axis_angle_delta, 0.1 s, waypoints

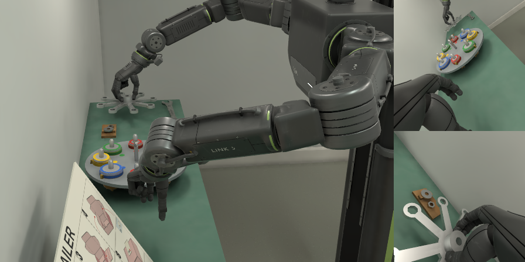R 558 -433 855, 0 0 -100, 97 23 0, 27, tips 13 19 104, 20 58 105, 5 59 105, -8 35 48, -18 34 44. L 507 280 878, 0 0 -100, -34 94 1, 62, tips 13 -2 105, 20 -77 106, 5 -77 105, -9 -34 55, -18 -33 50. Base. Camera 539 1175 1419, -12 -91 -39, -99 13 1

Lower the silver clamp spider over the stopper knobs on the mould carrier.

right position: -0.5 9.6 5.2; rotation: 0.04 0.00 1.00 7.1; gripper: 1.2; thumb: 0.1 1.4 -0.3; index: -0.1 -0.8 -0.2; middle: 0.0 -0.7 -0.2; ring: 0.0 0.1 -0.1; little: 0.0 0.0 0.0
left position: 0.0 0.0 0.0; rotation: -0.94 -0.33 0.04 0.1; gripper: 6.3; thumb: 0.0 0.0 0.0; index: 0.0 -0.1 0.0; middle: 0.0 -0.1 0.0; ring: 0.0 0.0 -0.2; little: 0.0 0.0 -0.1
base: 0.0 0.0 0.0
